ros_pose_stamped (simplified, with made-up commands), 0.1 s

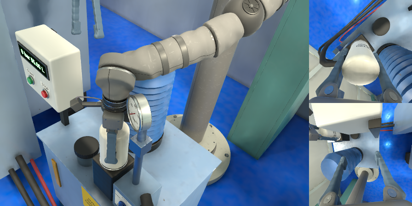R 582 -120 387, 16 30 -94, 20 -94 -27, 95. L 679 180 202, 0 -2 -100, -69 -73 2, 81. Camera 954 569 791, -54 -52 -66, -76 64 12
right_pose: {position: {x: 0.5823, y: -0.1203, z: 0.3872}, orientation: {x: -0.981, y: -0.088, z: -0.096, w: 0.146}}
right_gripper: {position: 0.0954}
left_pose: {position: {x: 0.6793, y: 0.1795, z: 0.2022}, orientation: {x: 0.929, y: -0.369, z: 0.001, w: 0.010}}
left_gripper: {position: 0.0811}

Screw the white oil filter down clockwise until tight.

right_pose: {position: {x: 0.5816, y: -0.1203, z: 0.3876}, orientation: {x: -0.981, y: -0.088, z: -0.096, w: 0.146}}
left_pose: {position: {x: 0.6798, y: 0.1813, z: 0.2022}, orientation: {x: 0.990, y: -0.139, z: 0.012, w: -0.011}}
left_gripper: {position: 0.0953}
